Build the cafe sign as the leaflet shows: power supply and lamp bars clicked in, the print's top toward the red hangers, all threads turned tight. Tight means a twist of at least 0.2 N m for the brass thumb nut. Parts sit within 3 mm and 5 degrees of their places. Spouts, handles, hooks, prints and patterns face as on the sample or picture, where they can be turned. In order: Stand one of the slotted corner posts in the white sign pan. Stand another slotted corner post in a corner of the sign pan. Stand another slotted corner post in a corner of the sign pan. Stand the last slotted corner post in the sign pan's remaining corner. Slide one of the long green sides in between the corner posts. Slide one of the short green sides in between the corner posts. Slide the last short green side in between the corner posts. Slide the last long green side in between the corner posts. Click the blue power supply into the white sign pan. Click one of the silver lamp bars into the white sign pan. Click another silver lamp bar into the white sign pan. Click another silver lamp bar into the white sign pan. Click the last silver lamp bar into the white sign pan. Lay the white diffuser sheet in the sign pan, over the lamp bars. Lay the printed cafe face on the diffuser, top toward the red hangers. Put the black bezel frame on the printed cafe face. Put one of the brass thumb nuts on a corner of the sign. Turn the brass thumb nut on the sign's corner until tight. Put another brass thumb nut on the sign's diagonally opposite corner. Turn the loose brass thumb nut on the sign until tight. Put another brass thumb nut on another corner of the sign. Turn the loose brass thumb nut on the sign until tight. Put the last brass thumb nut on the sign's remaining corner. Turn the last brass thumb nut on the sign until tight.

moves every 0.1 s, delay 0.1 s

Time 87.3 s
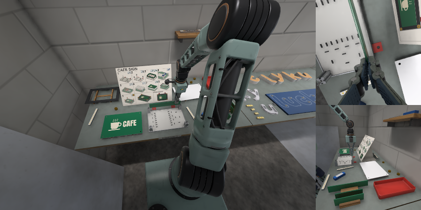C551 R532645379500600499486501599002e539517314 E492550

R500506500
hold
hold
hold
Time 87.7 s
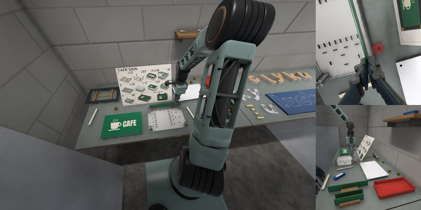C551 R532647379500600500486500599002e539518315 E492550

R500503500
R500507500
R500511500
R500514499
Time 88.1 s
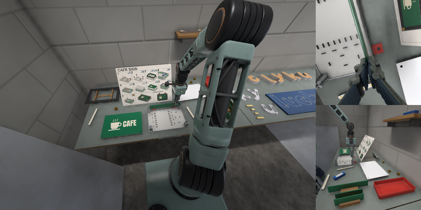C551 R532649379500600500486500599002e539518316 E492550

R500515499
R500514500
R500512500
R500508500
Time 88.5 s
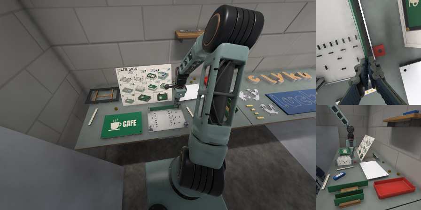C551 R532655379500600500486500599002e540521320 E492550

R500504500
hold
hold
hold
R500500500500500500510
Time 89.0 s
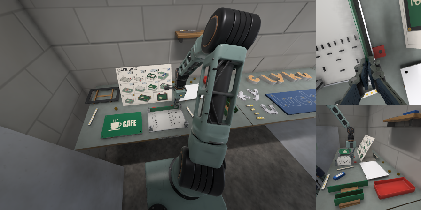C551 R532657379500600500486500599002e540522321 E492550

R500500500500500500508
hold
hold
hold
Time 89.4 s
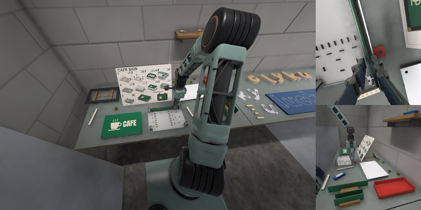C551 R532657379500600500486500599014e540522321 E492550

hold
hold
R500492500
R503484500500501500500
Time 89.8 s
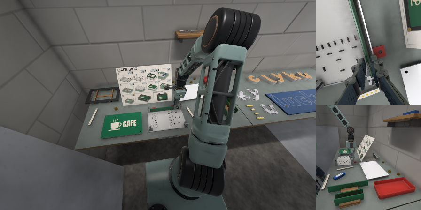C551 R532657379500600500486500599014e540522321 E492550

R512477501500505500500
R523475502500509500504
R536478502500514500500
R546482502500518500500
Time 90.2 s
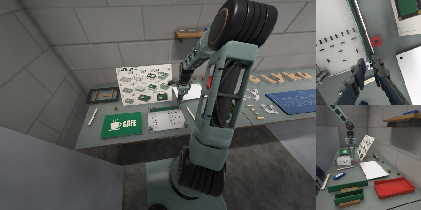C551 R539647379500600500495500600018e541518316 E492550

R550487503500519500500
R551490503499520500500
R551493503499520500500
R550495503500520500500
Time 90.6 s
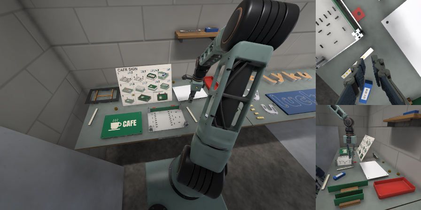C551 R560641381500600499524501597018e547518313 E492550

R550497503501519500500
R551498503500520500500
R551498504500520499500
R549499503500519499500
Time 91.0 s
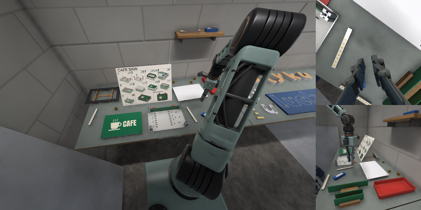C551 R582640382499600499552501586018e555521314 E492550

R551500503500519499500
R552501503500520500500
R550502503501520500500
R551503503501520499500
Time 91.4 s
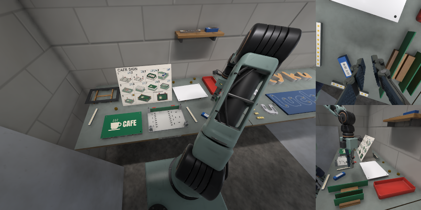C551 R604640384499600500574501567018e563528318 E492550

R550503503500519499500
R551505503500519499500
R550506503500520499500
R550508503500520499500
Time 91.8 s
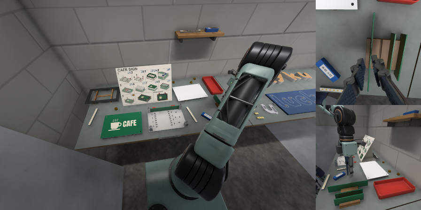C551 R626641385499600500591501542018e573539322 E492550

R546510503501518499500
R541512503501516499500
R529511502501511499500
R516510502501506499500
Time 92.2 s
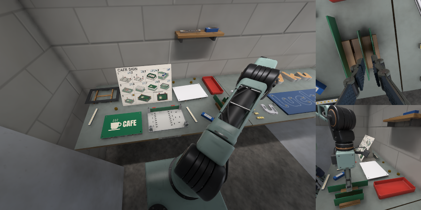C551 R644646387499600500598501518018e584557325 E492550

R506505501
hold
R500500500500500500500
hold
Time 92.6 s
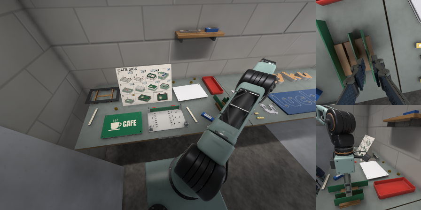C551 R647648387500600501599500514018e587563325 E492550

hold
R500506501
R500512501
R500517500
